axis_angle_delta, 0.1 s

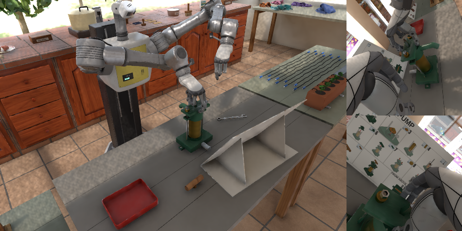R 658 -12 204, 0 0 -100, 100 -3 0, 52, tips 13 17 134, 25 85 135, 7 86 135, -11 44 64. L 601 203 264, 0 -1 -100, -49 87 0, 11, tips 15 -31 134, 17 -70 136, 7 -47 80, -11 -44 71. Base. Camera 1269 -652 765, -63 53 -57, 65 76 -3

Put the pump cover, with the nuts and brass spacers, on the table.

right position: 0.0 0.1 0.6; rotation: -0.06 0.11 0.99 0.4; gripper: 3.7; thumb: 0.3 3.5 -0.9; index: -0.2 -2.0 -0.4; middle: -0.1 -2.1 -0.6; ring: 0.0 0.1 -0.2
left position: 0.0 0.0 0.0; gripper: 1.1; thumb: 0.0 0.0 0.0; index: 0.0 0.0 0.0; middle: 0.0 0.0 0.0; ring: 0.0 0.0 0.0
base: 0.0 0.0 0.0
